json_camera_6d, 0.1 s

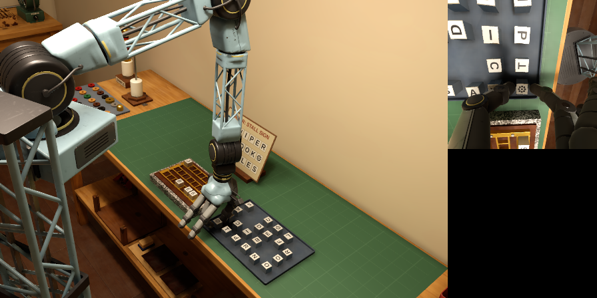R -22 238 1543, -9 84 53, -80 26 -54, 28, tips 0 -26 176, 30 124 157, 0 25 179, -30 123 159. Camera 1094, 5 -83 -56
{"arm": {"position": [-0.022, 0.238, 1.543], "rotation": [0.596, 0.475, -0.648, -0.798, 0.258, -0.544], "gripper": 0.028, "thumb": [0.000, -0.026, 0.176], "index": [0.030, 0.124, 0.157], "middle": [0.000, 0.025, 0.179], "ring": [-0.030, 0.123, 0.159]}}

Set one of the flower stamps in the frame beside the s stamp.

{"arm": {"position": [-0.021, 0.238, 1.543], "rotation": [0.596, 0.475, -0.648, -0.798, 0.258, -0.545], "gripper": 0.023, "thumb": [0.000, -0.023, 0.176], "index": [0.030, 0.124, 0.157], "middle": [0.000, 0.020, 0.179], "ring": [-0.030, 0.125, 0.157]}}
